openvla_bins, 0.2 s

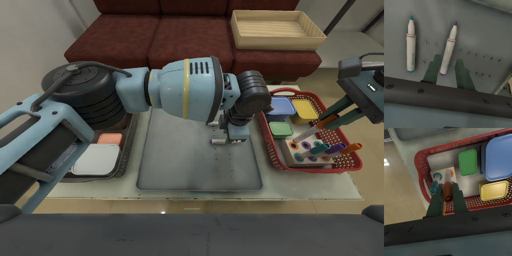R 341 -18 318, -1 51 86, -2 -86 51, 18. L 128 29 457, 2 50 87, 1 87 -50, 30. Base. Head 0 60. Camera 469, 0 -50 -87

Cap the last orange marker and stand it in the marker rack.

140 133 136 127 130 128 0 129 129 129 128 125 129 69 128 128 128 128 128
